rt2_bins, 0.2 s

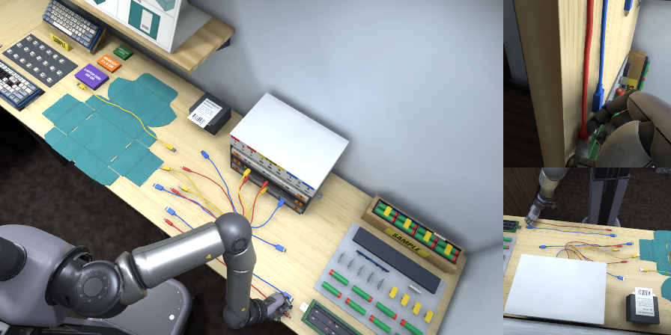R 208 -555 2, -17 -69 -71, 97 -24 0, 1, tips 14 29 90, 15 48 91, 6 37 60, -8 34 54. Base. Camera 81 -431 1130, 44 12 -89, 36 -93 5

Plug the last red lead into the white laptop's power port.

0 128 128 128 128 128 128 254 128 128 128 128 128 128 128 128 127 128 128 127 128 128 128
